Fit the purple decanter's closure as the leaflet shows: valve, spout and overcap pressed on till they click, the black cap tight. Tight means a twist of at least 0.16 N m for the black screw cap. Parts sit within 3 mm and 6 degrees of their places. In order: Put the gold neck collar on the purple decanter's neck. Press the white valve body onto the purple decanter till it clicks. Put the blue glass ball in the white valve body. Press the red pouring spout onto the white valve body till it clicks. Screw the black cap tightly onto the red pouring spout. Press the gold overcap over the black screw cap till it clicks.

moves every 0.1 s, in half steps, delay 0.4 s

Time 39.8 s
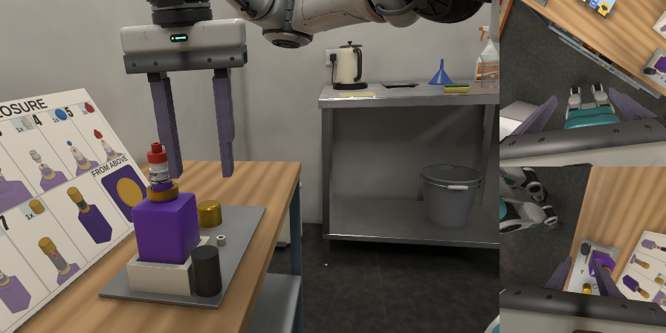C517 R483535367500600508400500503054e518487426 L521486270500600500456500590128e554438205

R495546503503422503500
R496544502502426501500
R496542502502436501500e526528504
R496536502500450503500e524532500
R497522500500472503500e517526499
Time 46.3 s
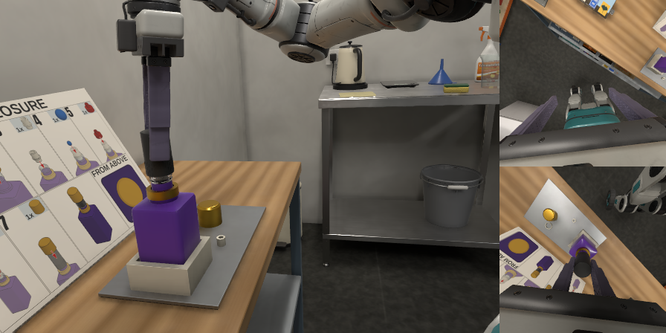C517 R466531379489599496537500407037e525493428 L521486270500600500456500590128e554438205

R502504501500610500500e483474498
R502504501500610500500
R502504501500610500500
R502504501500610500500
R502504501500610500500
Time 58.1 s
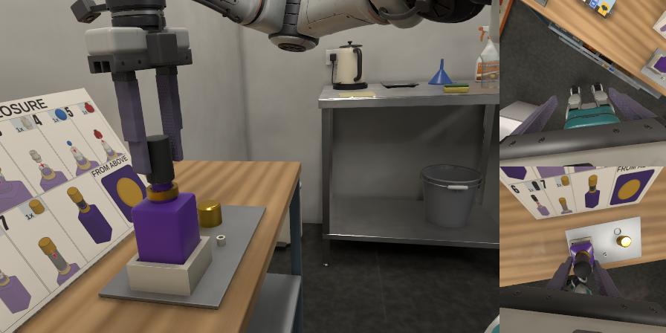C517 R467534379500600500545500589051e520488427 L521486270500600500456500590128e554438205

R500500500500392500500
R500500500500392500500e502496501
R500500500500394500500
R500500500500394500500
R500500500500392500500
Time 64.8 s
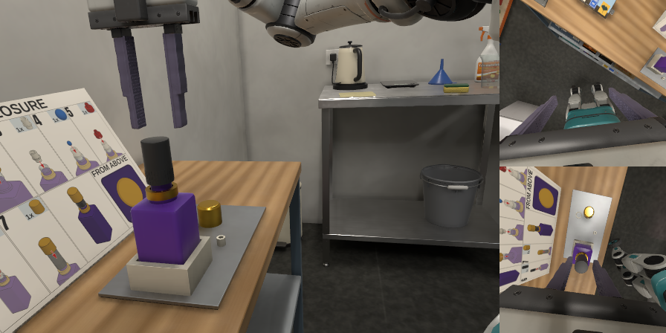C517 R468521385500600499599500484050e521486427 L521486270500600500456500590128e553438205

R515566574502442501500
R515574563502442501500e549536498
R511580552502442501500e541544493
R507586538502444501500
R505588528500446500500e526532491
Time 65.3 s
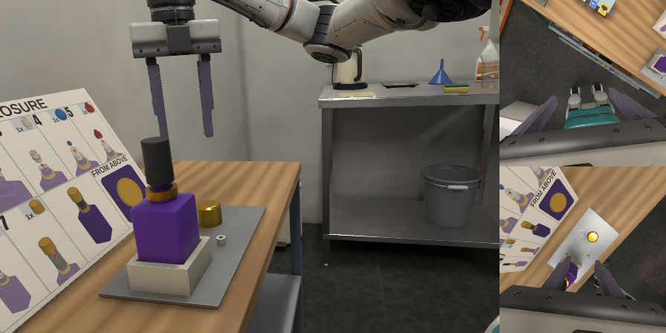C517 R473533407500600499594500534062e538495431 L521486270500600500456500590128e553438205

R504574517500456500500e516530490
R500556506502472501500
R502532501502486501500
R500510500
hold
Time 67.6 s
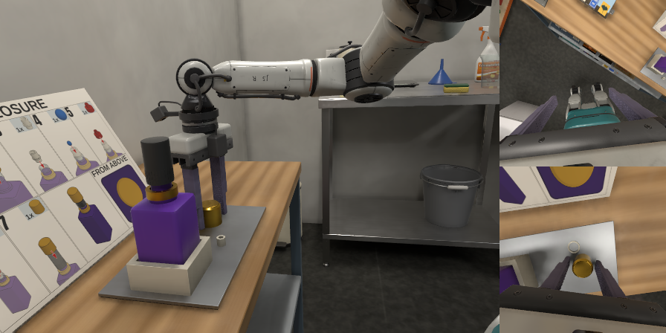C517 R476575421500600500552500585062e551512426 L521486270500600500456500590128e553438205

hold
R500478500
R500456500
R498432496
R498414493
R497406485
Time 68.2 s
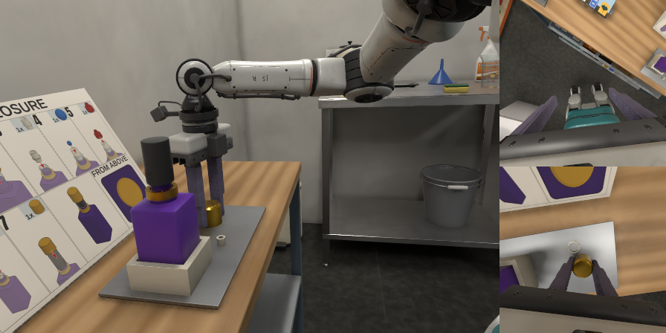C517 R476575421500600500552500585043e551512426 L521486270500600500456500590128e553438205

R496406478
R494408471
R493412462e460460510
R489418451e461440514
R486424443e463432513
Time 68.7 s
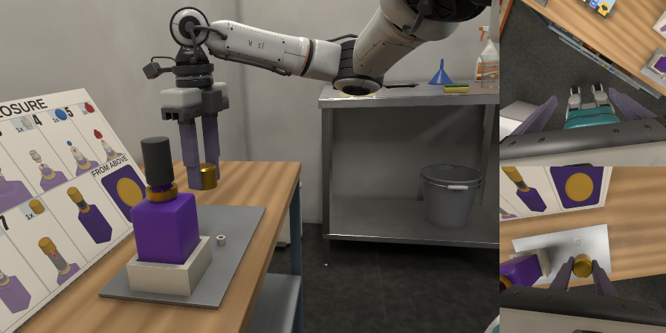C517 R475553419500600500552500585043e548509428 L521486270500600500456500590128e553438205

R485430434e458434506
R483438427e449442498
R483446422e447448494
R481454418e442460487
R481470418
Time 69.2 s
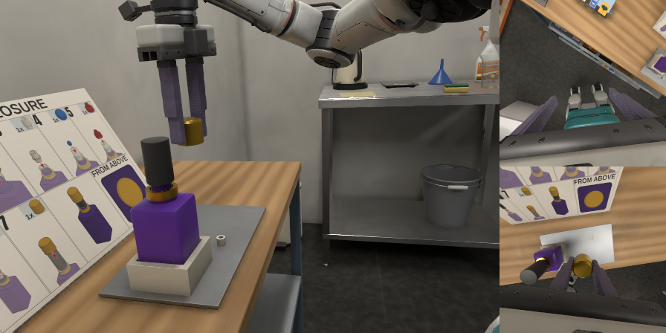C517 R472530406500600500552500585043e537496430 L521486270500600500456500590128e553439205

R483486425
R489508448
R494526474
R498524490e501510498
R500514497e503510500
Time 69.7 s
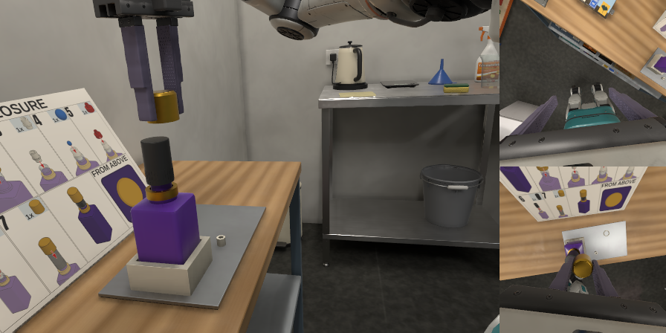C517 R468518384500600500552499585043e522483428 L521486270500600500456500590128e553438205

R500506500e503508500
R499504502e501502498
Re501502498
R500502500
hold
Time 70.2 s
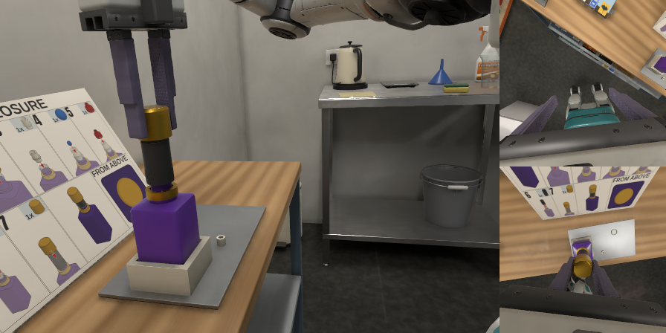C517 R467522379500600500552500585043e518483426 L521486270500600500456500590128e553439206

hold
R500502500
R499504502
R499504502
R499504502
hold
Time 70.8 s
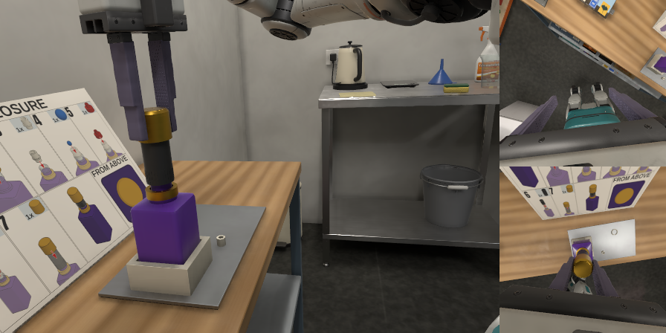C517 R467523379500600500552500585043e518483426 L521486270500600500456500590128e553439205

R502502501e498510499 Le500498500
R503502500
R501502498
R500502497
R498502499
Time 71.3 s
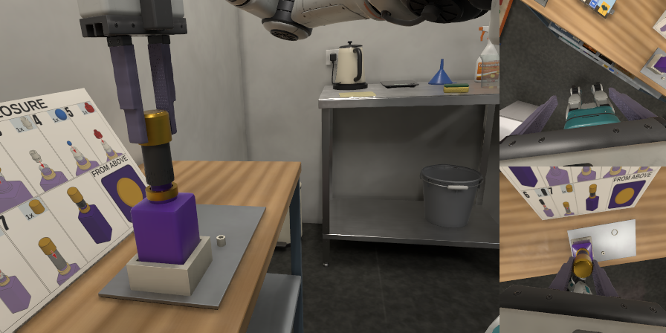C517 R466524379500600500552500585043e518483426 L521486270500600500456500590128e553439205

R499504502
R499508502
R500506500
hold
hold
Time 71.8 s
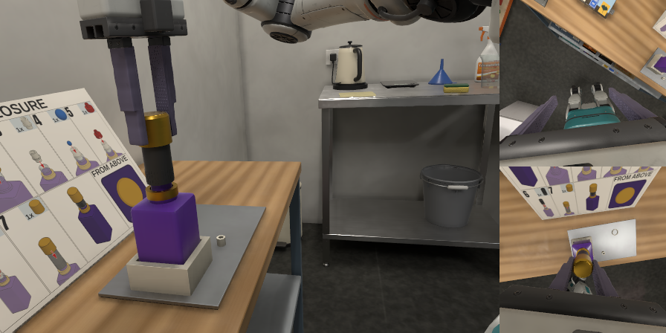C517 R466525379500600500552500585043e518484426 L521486270500600500456500590128e553438205

R500512500
R500522500
R500526500
R500524500
R500526500
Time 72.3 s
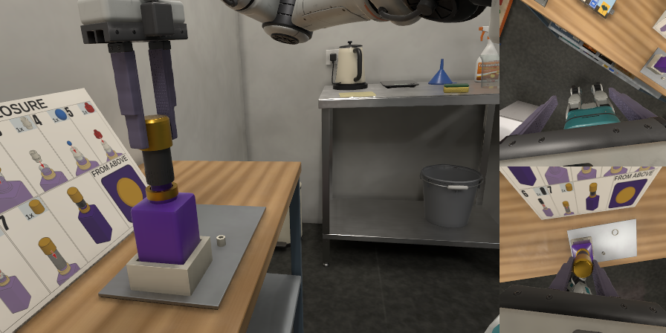C517 R466526379500600500552500585043e518485426 L521486270500600500456500590128e553438205

R502526501
R502536501
R502546501
R502546501
R502544501
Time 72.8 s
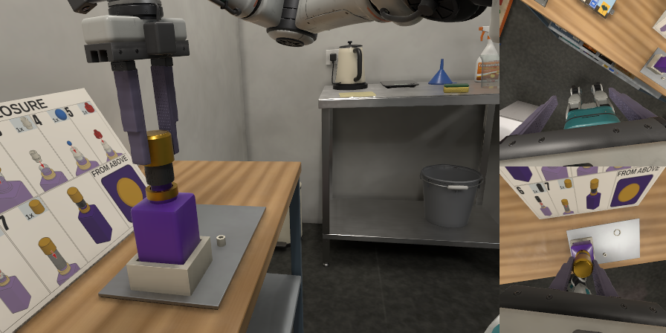C517 R466531379500600500552500585043e520486427 L521486270500600500456500590128e553438205

R502534501
R502520501e503514500
R502506501
R502494501
R502490501
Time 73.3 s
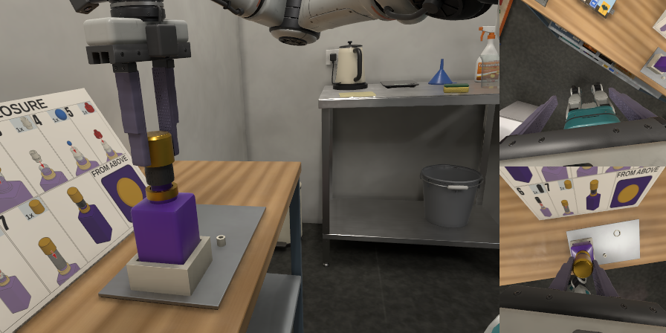C517 R466532379498600501552500585044e520486427 L522486270500600500456500590128e553438205

hold
hold
R501496498
hold
R501498498
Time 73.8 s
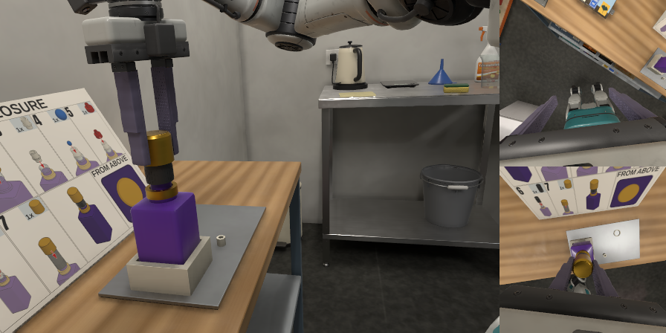C517 R466531379500600500552500586043e520488426 L521486270500600500456500590128e553439205

R501502498
R501506498500500500515
hold
hold
hold
R500494500500500497540
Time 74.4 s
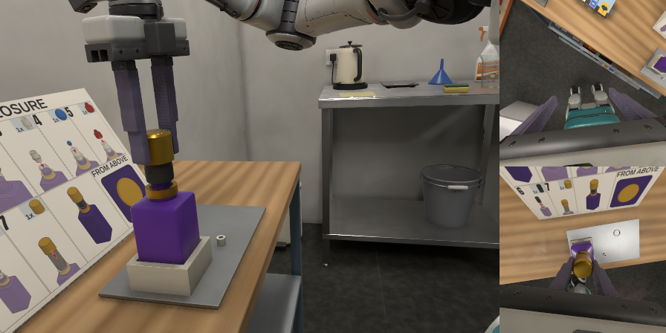C517 R466531379500600500552500585043e519487426 L521486270500600500456500590128e553438205

R500476500501500498540
R500458500500500500540
R503444500500500500529
R506438500
R514452496e496476499 Le499500502
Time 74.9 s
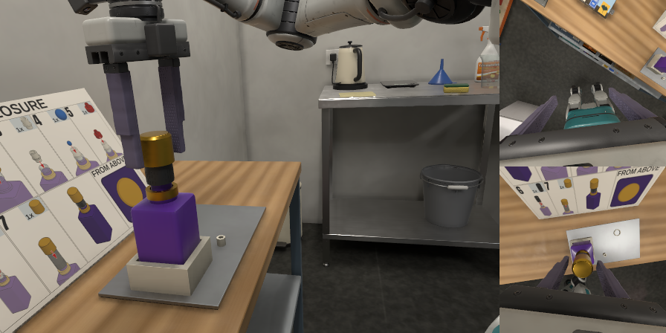C517 R466530379501600500552500585090e519487426 L521486270500600500456500590128e553438205

R525476493500500500500e509480505
R529490491e515488507 Le500496500
R521494494
R510500498
hold
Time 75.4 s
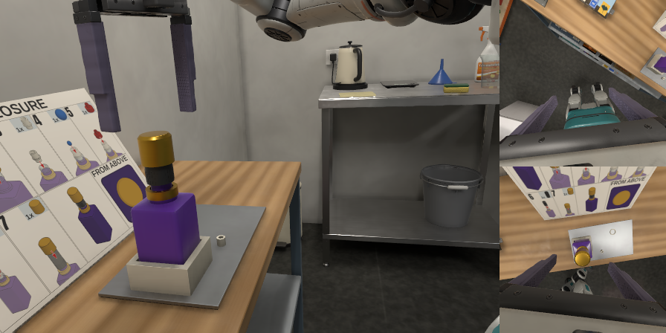C517 R468517378500600500552500585128e516483425 L521486270500600500456500590128e553439205

hold
hold
R514488493492500506500
R525476487484500515500
R534466485480500520500e541538514
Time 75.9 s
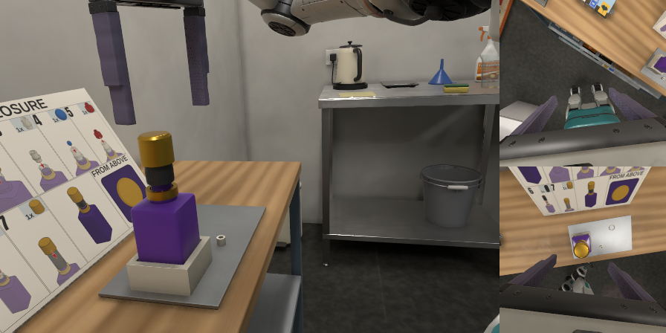C517 R472516377500600500552500585128e518481426 L521486270500600500456500590128e553438205

R537464482477500520500e539544510
R533468483479500519500
R527474487483500514500
R515484492
R504494495497500500500
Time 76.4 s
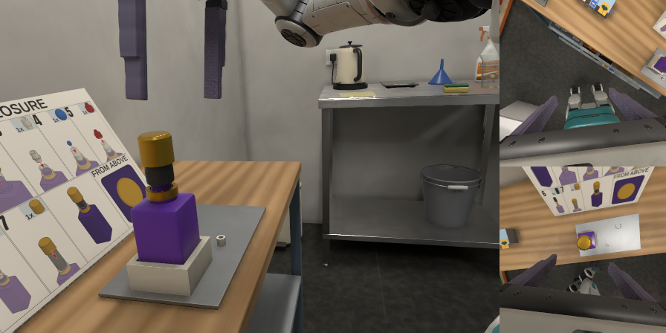C517 R478510374488599488551516585128e524486429 L521486270500600500456500590128e553438205

R500500500
hold
hold
hold
hold
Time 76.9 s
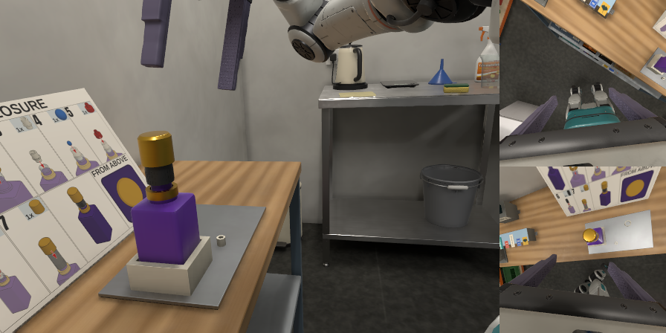C517 R483505372479595478549529582128e530492430 L521486270500600500456500590128e553438205

hold
hold
hold
hold
hold
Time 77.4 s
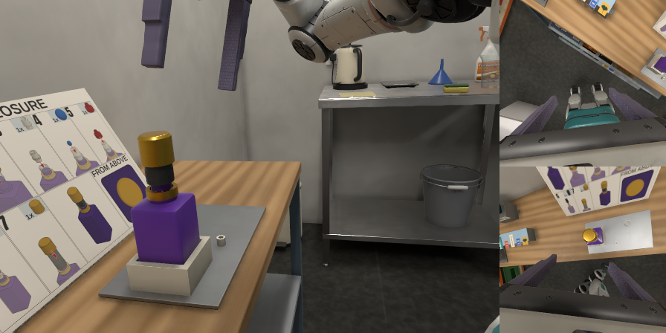C517 R483505372480595478549529582128e530493430 L521486270500600500456500590128e553438205

hold
hold
hold
hold
hold
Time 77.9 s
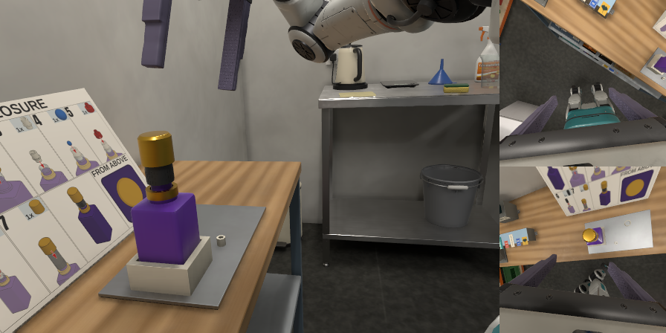C517 R483505372480596478549529582128e530493430 L521486270500600500456500590128e553438205

done
